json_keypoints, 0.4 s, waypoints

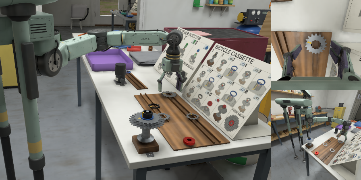R 771 -190 847, 0 0 -100, 88 -47 0, 88. Base. Camera -237 -908 1322, 68 63 -37, 70 -72 5
{"arm": {"points": [771.5, -190.4, 967.0, 723.7, -164.6, 847.1, 819.0, -215.7, 846.9]}, "base": [0.0, 0.0, 0.000]}

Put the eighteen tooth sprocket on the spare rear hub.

{"arm": {"points": [770.1, -192.2, 946.2, 722.9, -166.5, 826.1, 818.2, -217.6, 826.3]}, "base": [0.0, -0.1, 0.000]}
